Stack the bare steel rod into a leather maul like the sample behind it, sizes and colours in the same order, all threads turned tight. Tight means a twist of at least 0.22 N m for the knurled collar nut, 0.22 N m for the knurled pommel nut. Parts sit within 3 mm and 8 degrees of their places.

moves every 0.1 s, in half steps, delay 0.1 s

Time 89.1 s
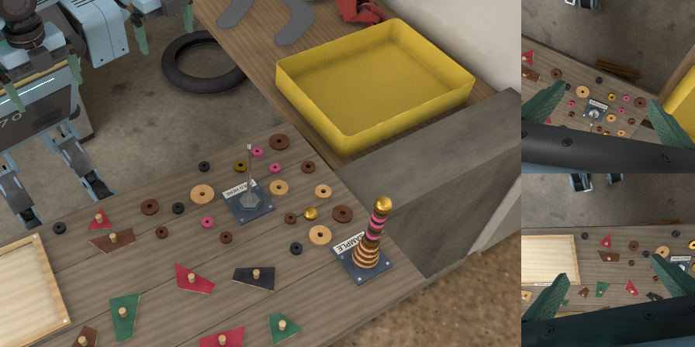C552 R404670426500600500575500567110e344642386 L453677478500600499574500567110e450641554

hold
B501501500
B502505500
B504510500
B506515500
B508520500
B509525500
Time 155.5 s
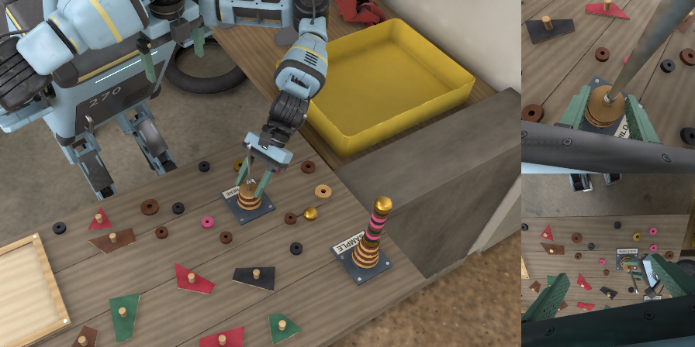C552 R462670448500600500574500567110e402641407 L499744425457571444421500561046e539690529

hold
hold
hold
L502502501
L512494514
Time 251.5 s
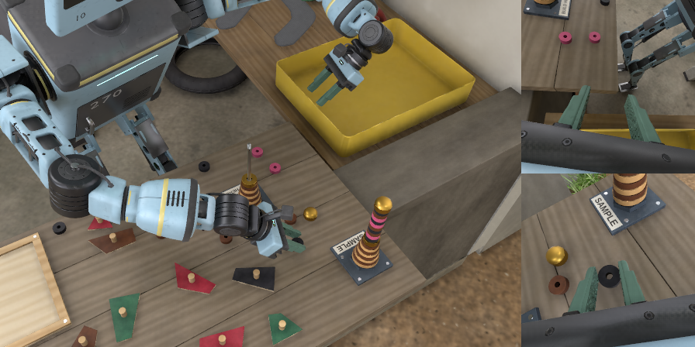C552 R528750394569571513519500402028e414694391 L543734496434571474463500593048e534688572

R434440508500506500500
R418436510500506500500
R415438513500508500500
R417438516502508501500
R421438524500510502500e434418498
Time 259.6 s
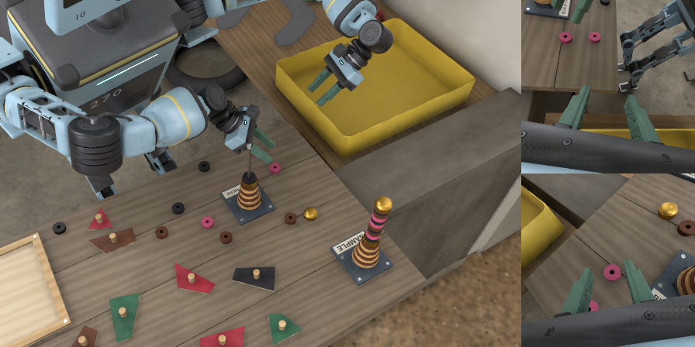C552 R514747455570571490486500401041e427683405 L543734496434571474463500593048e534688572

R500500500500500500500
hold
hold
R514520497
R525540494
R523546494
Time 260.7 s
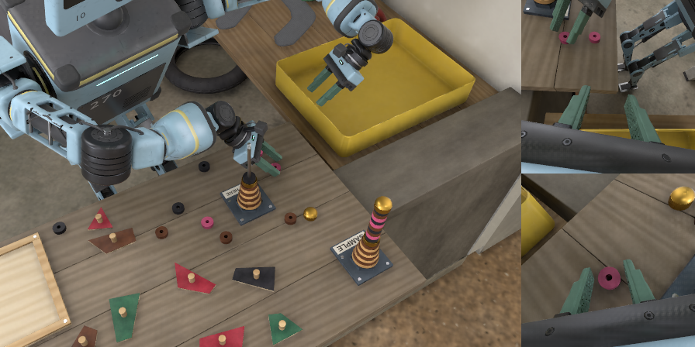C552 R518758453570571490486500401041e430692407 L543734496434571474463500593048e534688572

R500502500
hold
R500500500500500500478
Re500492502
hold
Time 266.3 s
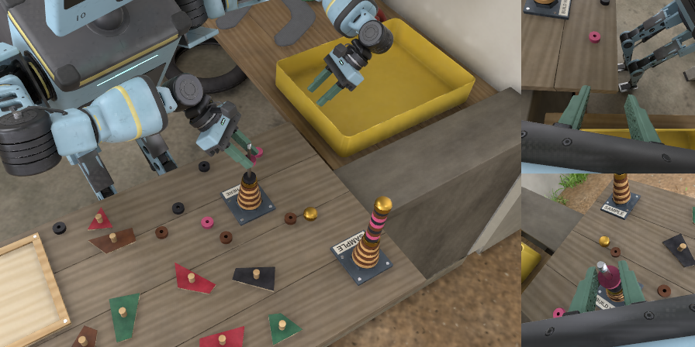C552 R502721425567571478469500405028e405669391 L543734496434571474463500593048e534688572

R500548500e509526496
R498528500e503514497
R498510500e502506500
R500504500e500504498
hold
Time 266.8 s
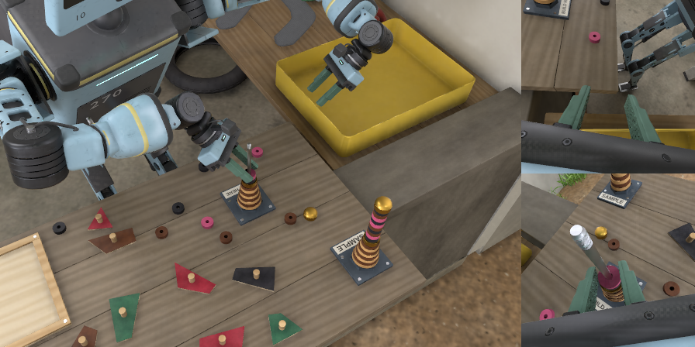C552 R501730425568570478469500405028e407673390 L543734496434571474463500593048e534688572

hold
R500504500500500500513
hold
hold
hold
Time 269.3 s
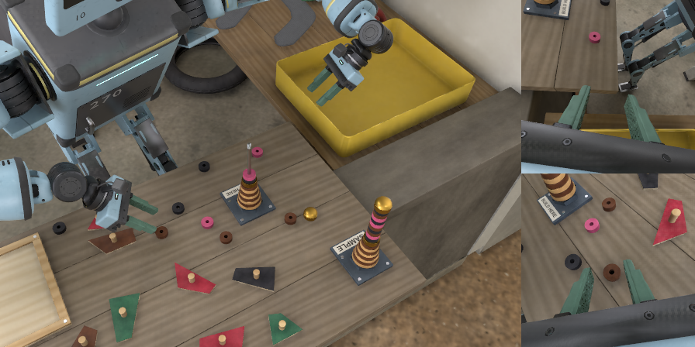C552 R445747405571571503504500400041e337687379 L543734496434571474463500593048e534688572

hold
R512516499
R524534498
R522542499
R514538499
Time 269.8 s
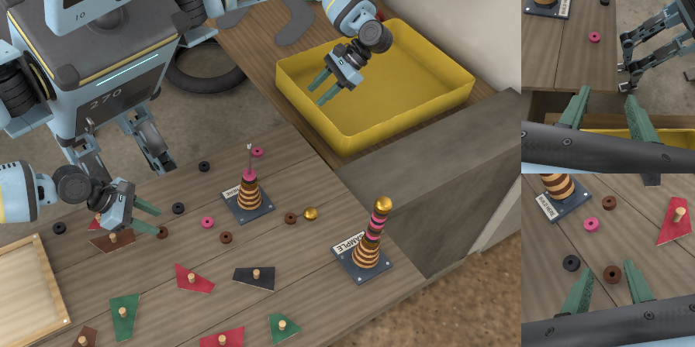C552 R448752405571571503504500400041e342690377 L543734496434571474463500593048e534688572

R506530499e516516496
R500520500e508506498
R498512500
R500506500
hold
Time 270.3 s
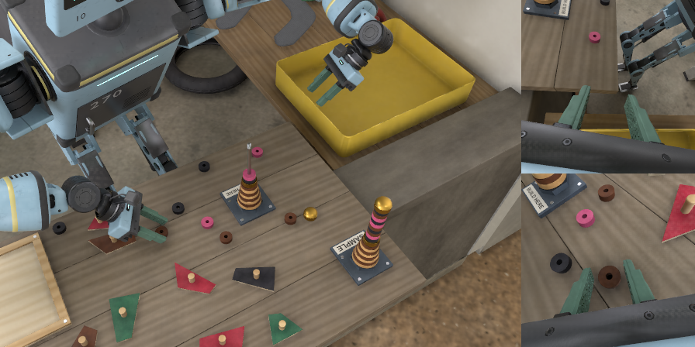C552 R449758404571571503504500400041e344692376 L543734496434571474463500593048e534688572

hold
R500500500500500500478
hold
hold
hold
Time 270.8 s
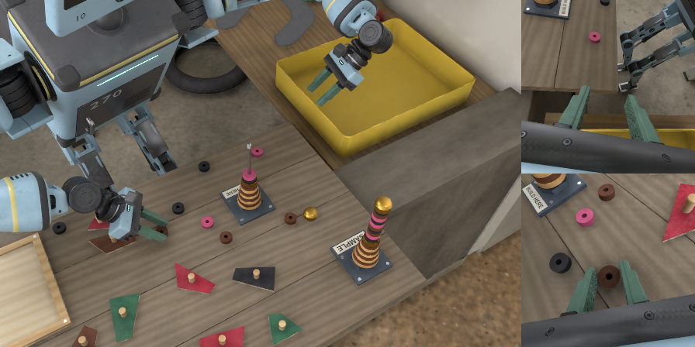C552 R449758404571571503504500400028e344692376 L543734496434571474463500593048e534688572

hold
hold
R500480500
R500460500500498500500
R507446502500494500500
R516442506500490500500e509452504
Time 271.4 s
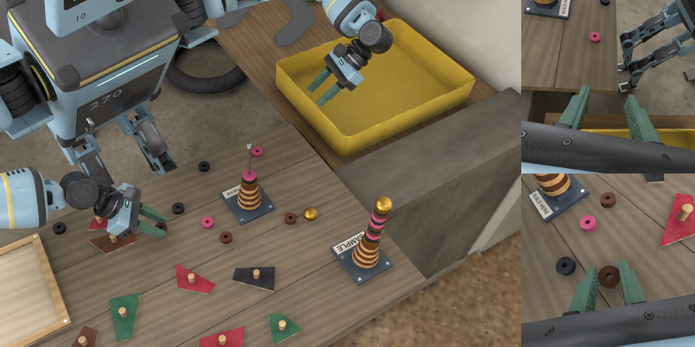C552 R450751405571571504506500400028e343688377 L543734496434571474463500593048e534688572

R534432514500486500500e532440503
R552424520500482500500e543446500
R563420523500478500500e556456501
R564422525500478500500
R564422525500478500500
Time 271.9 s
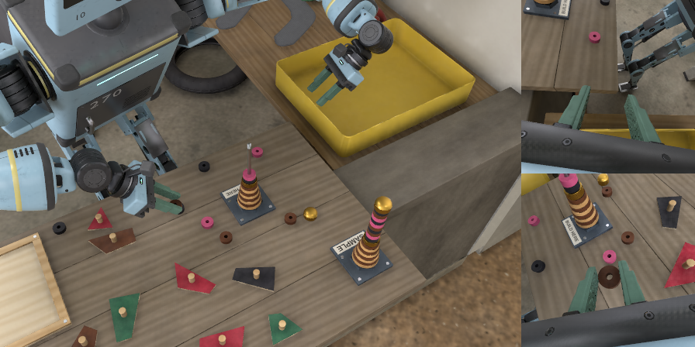C552 R463731409569571516523500403028e355674377 L543734496434571474463500593048e534687572

R564422525500480500500
R566422525500480500500
R566424525500478500500
R566426525502478500500
R564428525502480500500
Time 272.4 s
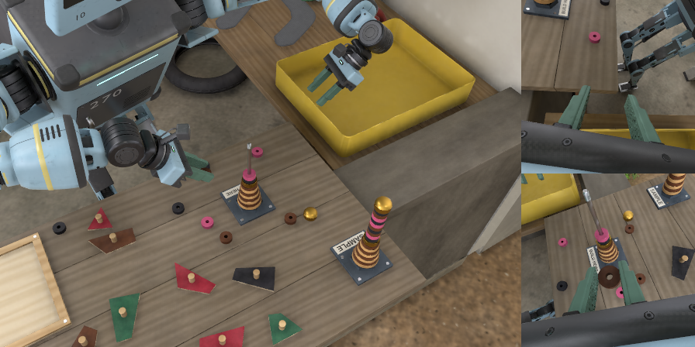C552 R481710416564571529541500409028e372669379 L543734496434571474463500593048e534687572

R562440528500482500500
R559454529500484498500
R545472524500488498500e551494516
R531486517500494500500e534492514
R515494509500498500500e518496508
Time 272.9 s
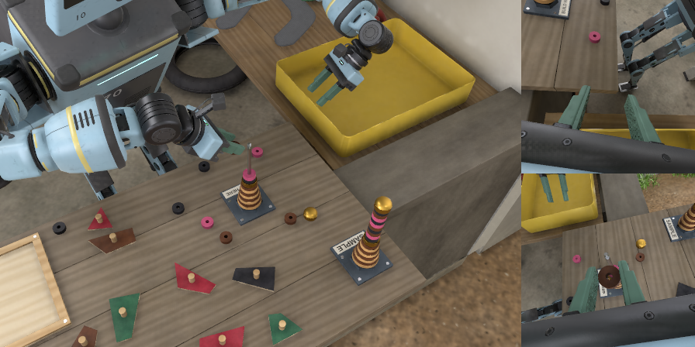C552 R494699422560571537553500415028e387667383 L543734496434571474463500593048e534688572

Re504500501
hold
hold
hold
hold
R517502510504500493500
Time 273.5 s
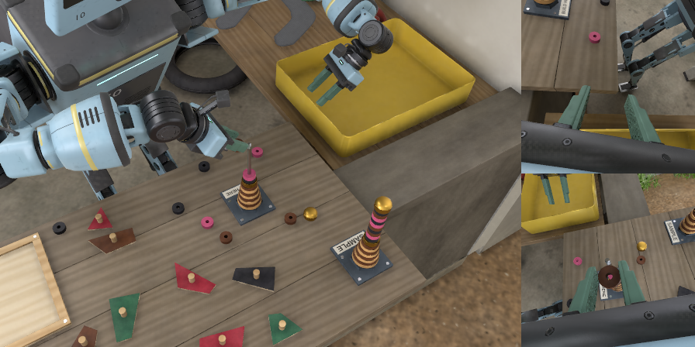C552 R495699423560571537553500415028e388667383 L543734496434571474463500593048e534687572

R532502521507500488500
R530502521507500488500
R520500516506500492500
R510504508503500495500
R502508501
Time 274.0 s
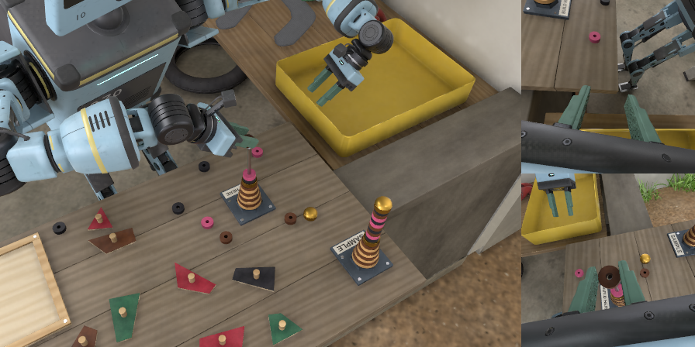C552 R501700427565564541553500415028e392670383 L543734496434571474463500593048e534687572

R500512500
R500516498
R498518499
R495516497
R495514497505500505500
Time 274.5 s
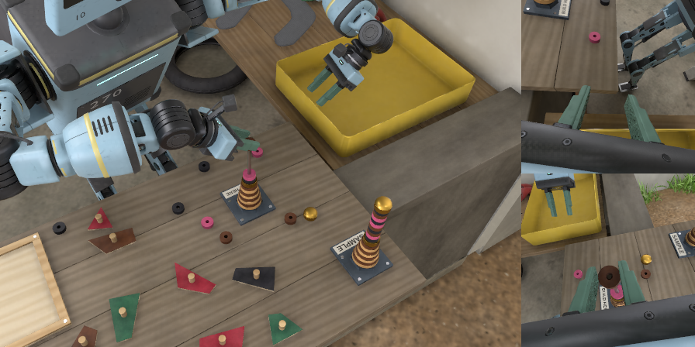C552 R501703427566563541553500415028e391672383 L543734496434571474463500593048e534687572

R497514497508500506500
R500510498498500499500
R498506500485500489500
R498502500490500494500e495484503
R500502500503500503500
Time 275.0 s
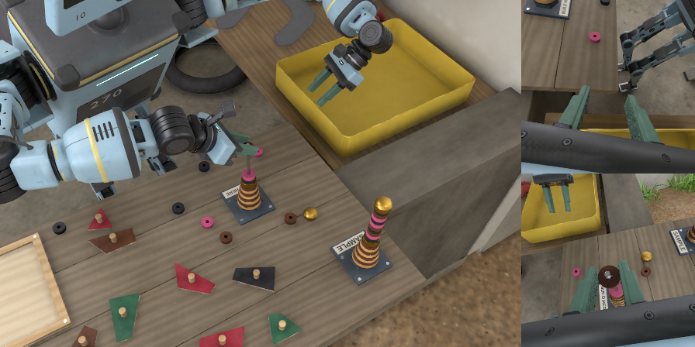C552 R500706426567563539553496415028e390672382 L543734496434571474463500593048e534688572

R502502500507498504500
hold
hold
hold
R502518501494502510500
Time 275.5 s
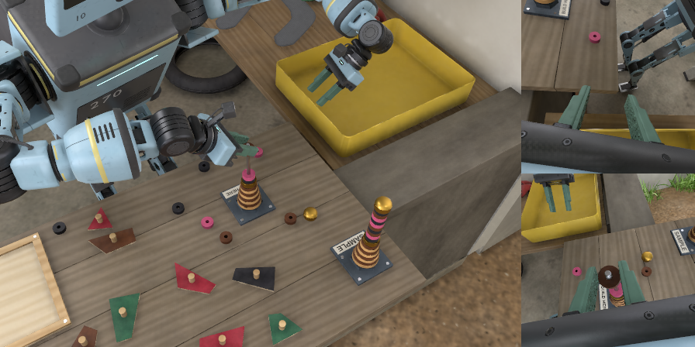C552 R500706426565563542554500416028e391673382 L543734496434571474463500593048e534688572

R507538502488502517500
R507558502491500513500
R502568501
R498570500
R498558500
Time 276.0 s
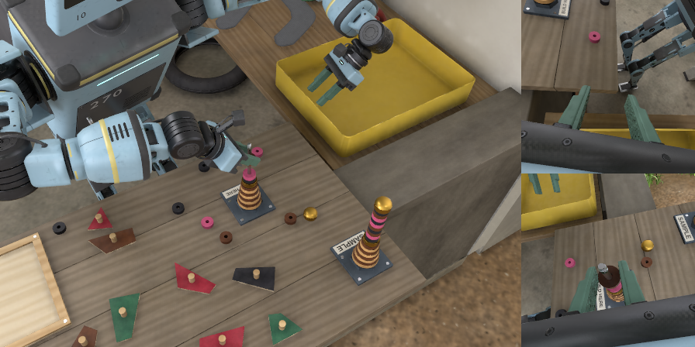C552 R501719427560571538553500415028e395675383 L543734496434571474463500593048e534688572

R500540500
R500524500e504502501
R500512500e502498501
hold
hold
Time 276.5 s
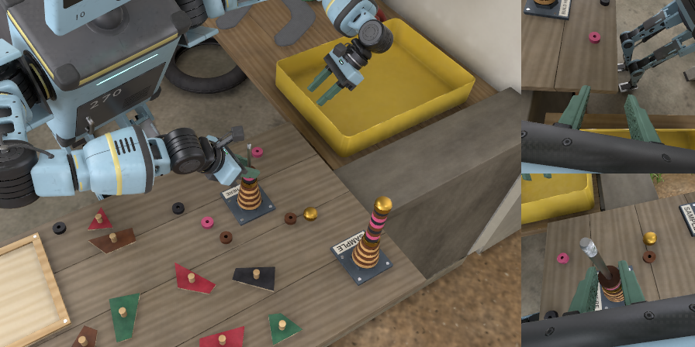C552 R501726427561570538553500415028e396677383 L542734496434571474463500593048e534688572

hold
R500508500500500502513
hold
R500506502
hold
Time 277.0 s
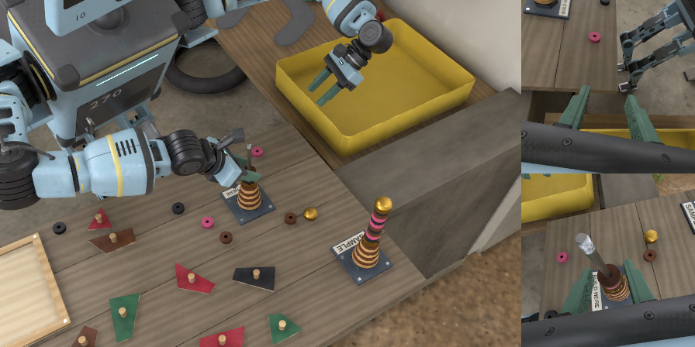C552 R501728427560571538553500415041e396678383 L543734496434571474463500593048e534688572

R498496499
R485490489
R470482481
R457478476
R446482474
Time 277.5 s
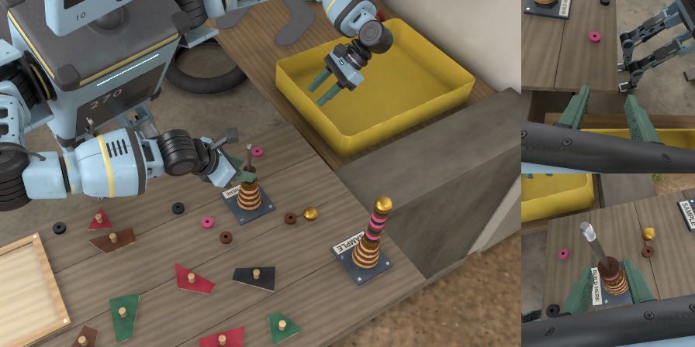C552 R496724424560570538553500415041e390677381 L543734496434571474463500593048e534688572

R426494475
R408504477
R396512480e399500484
R395516483
R395516485
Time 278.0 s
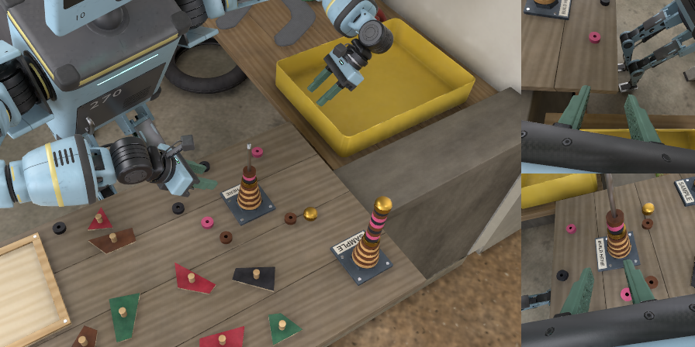C552 R471725418560570538553500415041e365677376 L543733496434571474463500593048e534687572

R395520485
R397520484
R396520487
R396518487
R395520485
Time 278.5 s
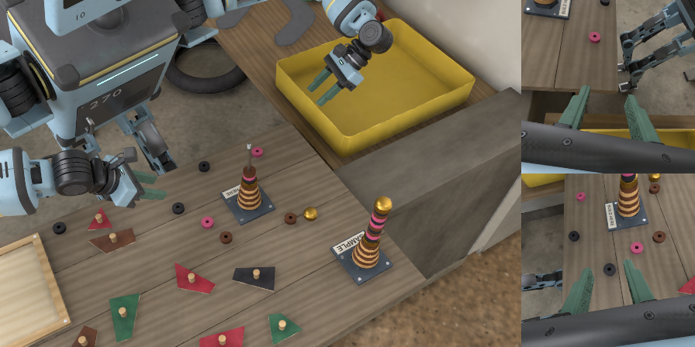C552 R443730415560570538553500415041e335686380 L543734496434571474463500593048e534687572

R397520484
R397520484
R397518484
R397518484
R395520485e409540590
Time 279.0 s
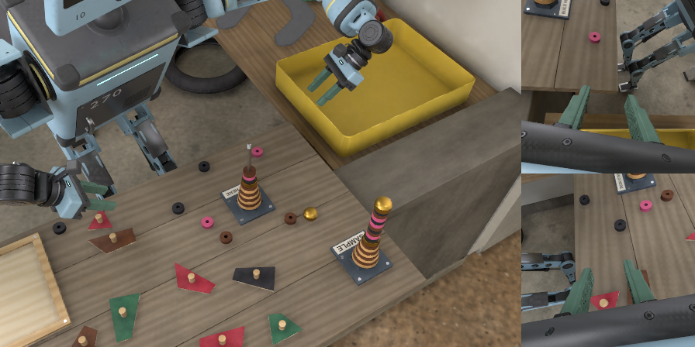C552 R415735411560570538553500415041e306697397 L543734496434571474463500593048e534687572

R397522484e420544594
R399524484e429546598
R403528483499500502500
R419532487
R437534489
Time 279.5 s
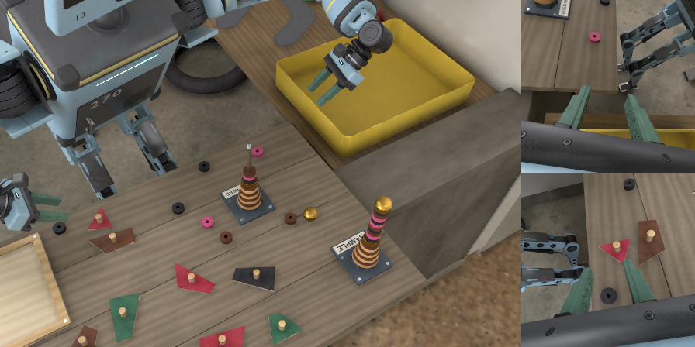C552 R390742408560571537553500415041e288707422 L542733496434571474463500593048e534688572

R463530493
R483524496
hold
R500504498500500500500
hold
